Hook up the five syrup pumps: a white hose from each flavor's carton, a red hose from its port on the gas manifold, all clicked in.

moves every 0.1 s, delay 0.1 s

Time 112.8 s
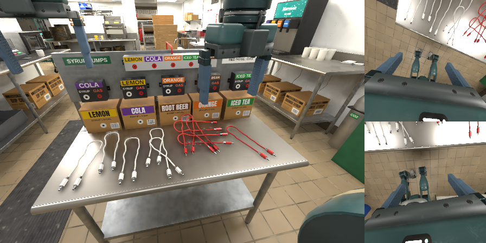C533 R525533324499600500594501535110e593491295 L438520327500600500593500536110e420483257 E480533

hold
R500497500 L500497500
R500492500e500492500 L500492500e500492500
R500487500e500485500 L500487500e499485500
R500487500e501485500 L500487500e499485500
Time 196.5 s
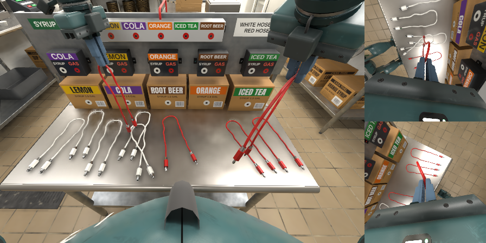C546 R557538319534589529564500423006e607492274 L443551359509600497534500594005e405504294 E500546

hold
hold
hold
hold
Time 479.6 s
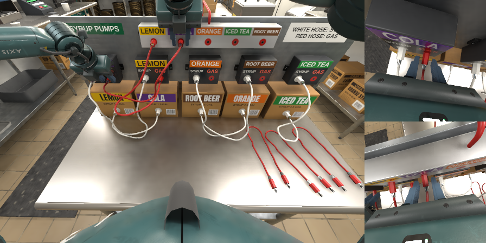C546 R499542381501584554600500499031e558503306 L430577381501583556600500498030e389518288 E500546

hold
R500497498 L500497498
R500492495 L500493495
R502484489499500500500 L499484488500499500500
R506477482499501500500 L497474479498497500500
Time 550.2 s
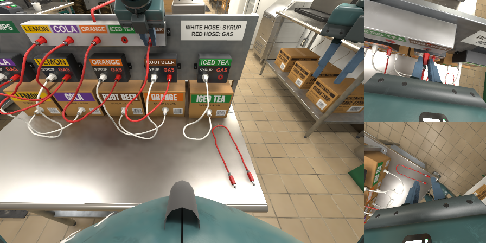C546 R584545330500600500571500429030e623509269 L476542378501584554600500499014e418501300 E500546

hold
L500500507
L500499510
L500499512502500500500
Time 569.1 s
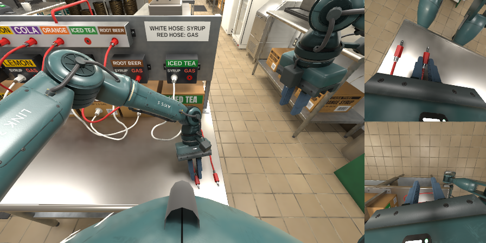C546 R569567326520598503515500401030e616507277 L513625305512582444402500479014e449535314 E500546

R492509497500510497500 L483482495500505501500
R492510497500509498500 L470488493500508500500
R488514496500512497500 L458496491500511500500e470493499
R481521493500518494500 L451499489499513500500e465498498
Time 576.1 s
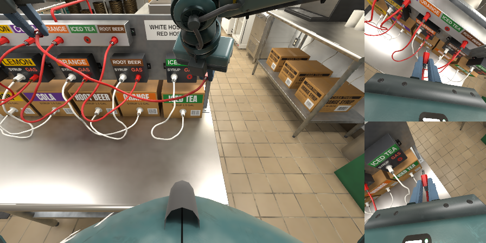C546 R515555350516582555596500471014e576495298 L421527350484583553596500529014e382503266 E500546

R483530546500478500500 L502519547500522500500
R486530540500483501500 L506524541500517500500
R491525530500489501500 L508523531500512500500
R494517519500494501500 L507517519500507500500
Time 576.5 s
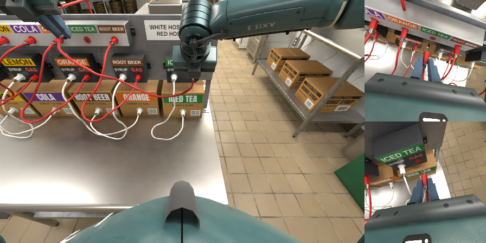C546 R509566367502582557600500497014e575506304 L421535367498583555600500503014e384507274 E500546

R497510509500497500500 L505509509
R499504503 L503504504
hold
R500501500
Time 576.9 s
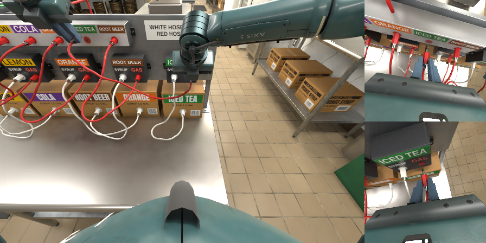C546 R508569370500582557600500500014e574508306 L423538370500583556600500501014e385508276 E500546

hold
R500502501
R499505503
R499509506500499500500
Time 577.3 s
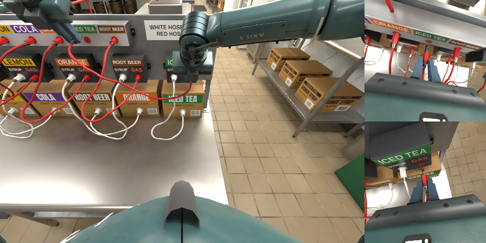C546 R508570371500582557600500499014e573509306 L423538370500583555600500501014e385508276 E500546

R499511510
R499510511
R499507510
R500503508
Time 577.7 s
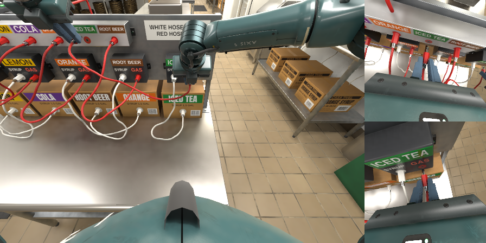C546 R508574375500582557600500500014e572512308 L423538370500583555600500501014e385508276 E500546

R500502507
R500501507
R500500508
R500500508
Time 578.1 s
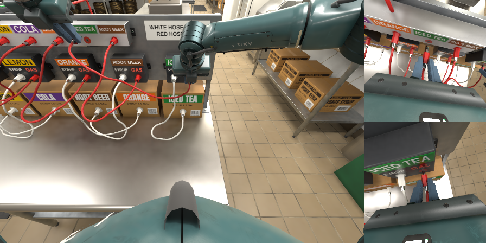C546 R508574378500582557600500500014e571513309 L423538370500583555600500501014e385508277 E500546

hold
hold
hold
R500500506
R500500509501500501500
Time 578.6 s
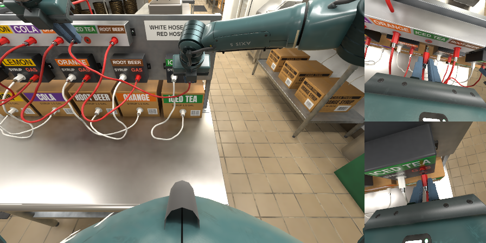C546 R508574378500582557600500500014e570513309 L423538370500583555600500501014e385508277 E500546

R500500512502500501500
R500500515
R500500517503499500500
R500500516504499502500
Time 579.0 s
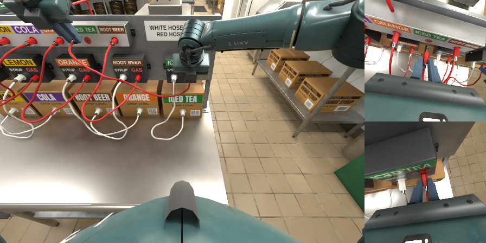C546 R507574381500583556600500500014e569514310 L423537370500583556600500501014e385508277 E500546

R500500516504500508500
R500500516504500516500
R500500515504500519500
R500500515504501517500
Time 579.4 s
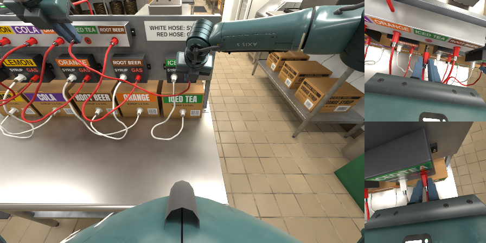C546 R507574381485581556598518500014e577517309 L423537370500583556600500501014e384508277 E500546

R500500515504501504500
R500500514504500491500
R500500514504500483500
R500500514504500483500
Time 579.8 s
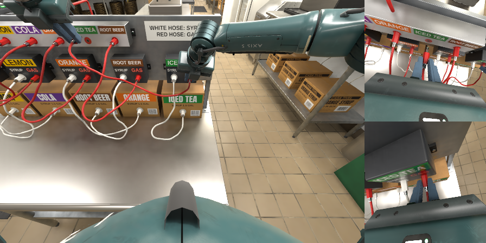C546 R508574381492582556600510500014e573516310 L423537370499583556600500501014e385508277 E500546

R500500514504500490500
R500500514504499497500
hold
hold
R500500515504500508500e508501499
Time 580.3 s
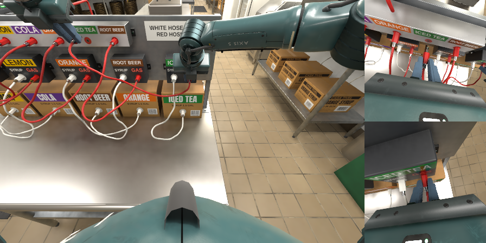C546 R507574381499583556600501500014e569515310 L423537370500583556600500501014e385508277 E500546

R500500515504500516500
R500501515504500519500
R500501514503500517500
R500501514503500504500
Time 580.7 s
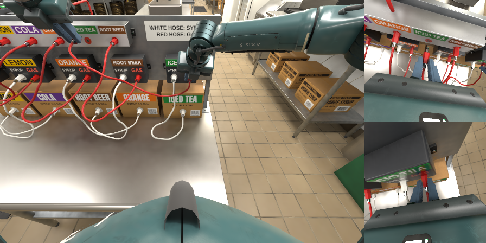C546 R507574381483580557598521500014e579517309 L423537370500583556600500501014e384508277 E500546

R500501513504500489500
R500500513504500482500
R500500512503500483500
R500501508502499490500
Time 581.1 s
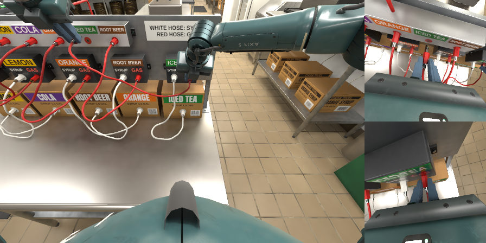C546 R508574381495582556600506500013e570514310 L423537370500583556600500501014e385508277 E500546

R500501503502499497500 L500502502500501499500
R500502500501499500500
R500502497 L500501501500500500500
hold
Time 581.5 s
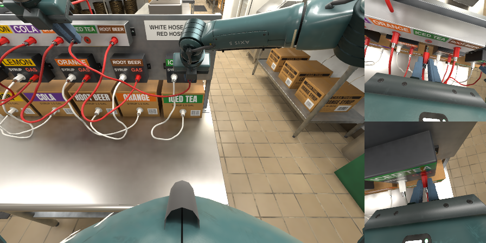C546 R508574381499582557600501500013e570514309 L423538370501583556600499500014e384508276 E500546

hold
hold
R500501504500500499500
R500500510501500501500
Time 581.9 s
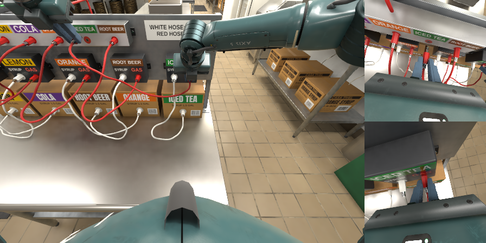C546 R508574381499582558600501500013e569514309 L423538370500583556600500500014e384508276 E500546

R500500513501500508500
R500500514502500515500
R501501514503500518500
R501501514504500517500 L499502503
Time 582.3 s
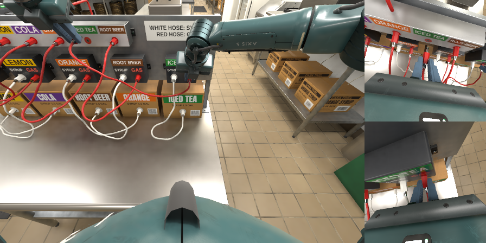C546 R507574382488582556599514500013e573516310 L423537370500583556600500500014e384508277 E500546

R501501514504501504500
R500500514503501490500
R500500514503500483500
R500500515504500485500
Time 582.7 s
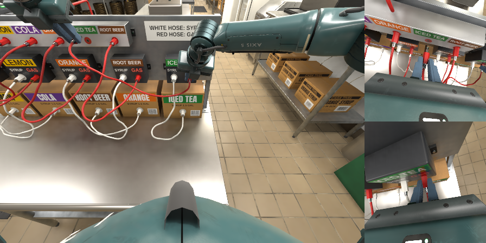C546 R508574382492582556600510500013e573516310 L423537370500583556600500500014e384508277 E500546

R500500515504500497500
R500500514504500508500
R500500515504500503500 L500502503
R500500514503500492500
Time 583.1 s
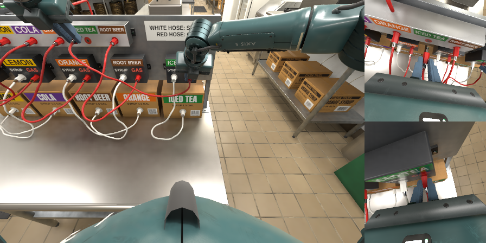C546 R507574382493582557600509500013e572516310 L423537370500583556600500500014e384508277 E500546

R500500509503500491500
R500501504502500496500
R500501501501500500500
R500501499
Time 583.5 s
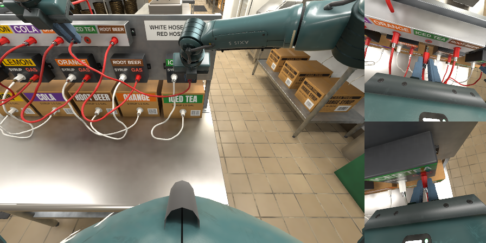C546 R508574381500582557600500500013e570514309 L423538370500583556600500500014e384508276 E500546

R500501498500500500500
hold
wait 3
L501505503499501500500
L502509507
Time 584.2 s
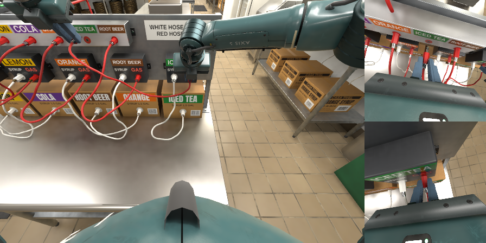C546 R508574381499582557600501500013e570514309 L423538370500583556600500500014e385508277 E500546

L501509511
L500507511
L499504509
L500501507
